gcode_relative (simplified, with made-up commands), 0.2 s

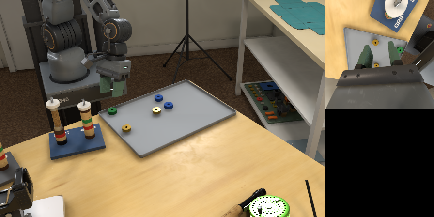R 408 90 158, 17 -26 -95, -83 -56 0, 41. Base. Camera 1396 -92 729, -79 28 -55, 36 93 -4

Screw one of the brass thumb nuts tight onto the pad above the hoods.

G91 G1 X-4.0 Y30.7 Z-30.5 A6.1 B3.8 C-0.6 S40.9
